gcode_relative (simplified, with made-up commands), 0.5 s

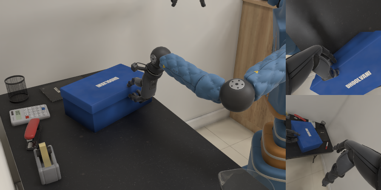R 511 -23 382, 0 0 -100, 100 0 0, 96, tips 17 -13 122, 29 106 123, 6 107 125, -18 107 121. L 677 258 109, 79 -48 -38, 32 -21 92, 24, tips 17 -26 123, 25 -66 124, 6 -68 125, -14 -62 120. Camera 338 1278 685, 24 -84 -49, -96 -26 -2

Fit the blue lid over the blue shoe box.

T2 G91 G1 X0.0 Y0.0 Z0.0 A0.0 B0.0 C0.0 S27.8
T2 M100 (thumb) -2.4 24.0 6.2
T2 M100 (index) 1.0 -16.2 4.3
T2 M100 (middle) 0.0 -15.6 5.5
T2 M100 (ring) 0.1 -3.2 0.1
